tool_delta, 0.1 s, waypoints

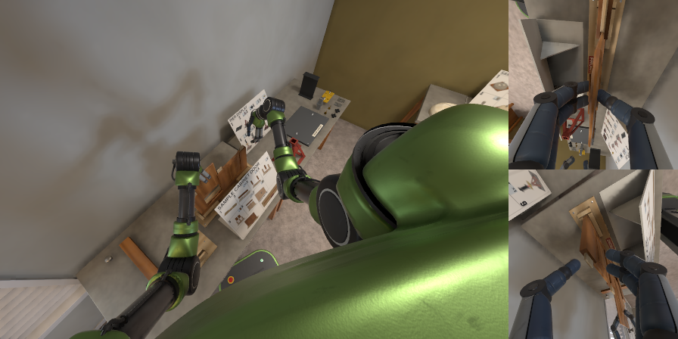R -14 713 634, -27 95 -18, 52 -1 -85, 36, tips 0 -27 146, 12 26 146, -12 26 146. L -235 719 394, 20 97 10, -78 9 62, 5, tips 0 11 144, 12 -11 146, -12 -11 145. Base. Camera 1046, 0 86 52, 100 0 0

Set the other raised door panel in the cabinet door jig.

R500500500500500500499t500500500i500500500m500500500 L509501546497499501495t500473484i500525487m500523488 B500500500
